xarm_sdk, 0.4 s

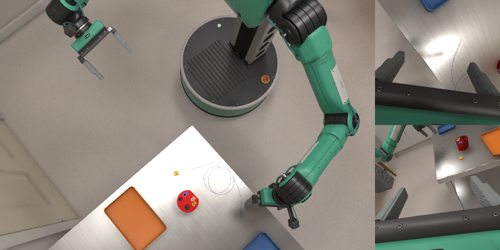R 588 -7 1129, -14 90 -42, 98 5 -21, 110. L 471 631 925, 37 7 -93, 73 -63 25, 110. Camera 651 441 2121, -12 -16 -98, -79 61 0
right.set_servo_cartesian([587.5, -7.3, 1128.8, -153.3, -61.7, 69.1])
right.set_gripper_position(850)
left.set_servo_cartesian([470.7, 630.7, 925.0, 165.0, -16.4, 53.5])
left.set_gripper_position(850)

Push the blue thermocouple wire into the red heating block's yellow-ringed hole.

right.set_servo_cartesian([587.5, -7.5, 1128.9, -153.4, -61.8, 69.2])
left.set_servo_cartesian([478.1, 623.5, 921.4, 166.1, -19.5, 53.2])
left.set_gripper_position(749)
